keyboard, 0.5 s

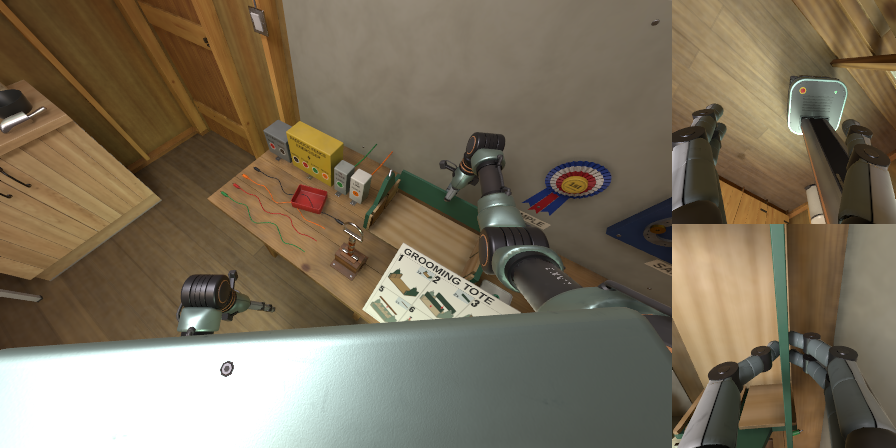R 405 665 497, 2 100 4, 60 -4 80, 3, tips 0 -10 145, 12 10 146, -12 10 146. L -267 713 115, 0 100 0, 100 0 6, 126, tips 0 75 145, 12 -74 147, -12 -74 147. Base. Camera 807, 0 87 50, 100 0 0

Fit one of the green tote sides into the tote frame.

R> f40 j1 x3
